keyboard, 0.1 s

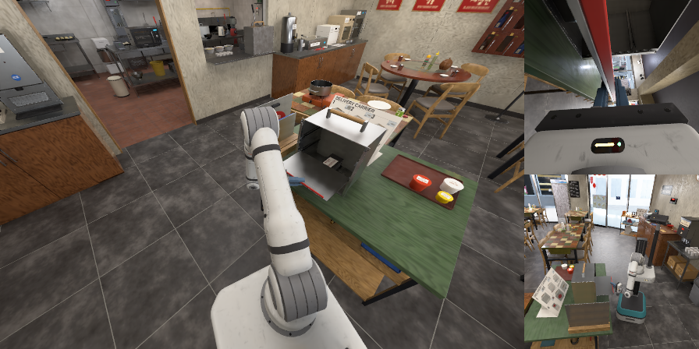R 183 595 549, 100 -1 -3, -1 -100 0, 12. Base. Head -25 45. Camera 713, 0 71 71, 100 0 0

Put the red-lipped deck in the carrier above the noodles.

> d9 w8 x12
